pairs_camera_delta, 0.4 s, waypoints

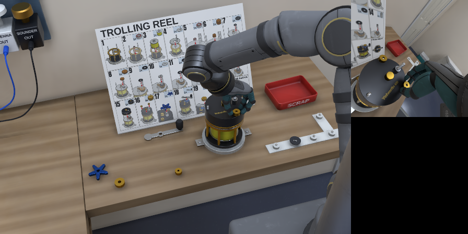R 152 -18 991, 4 70 71, 94 -27 21, 18, tips 13 24 104, 20 55 105, 5 54 105. Base. Camera 1658, -6 -71 -70

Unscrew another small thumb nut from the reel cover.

position x=+0 y=+2 z=-1 rotation rx=+0.7 ry=+18.0 rz=+16.8 grip=-4 thumb thumb_x=+0 thumb_y=+0 thumb_z=+0 index index_x=+0 index_y=-6 index_z=+0 middle middle_x=+0 middle_y=-3 middle_z=-1 | base forward=+0 left=+0 turn_left=+0.0
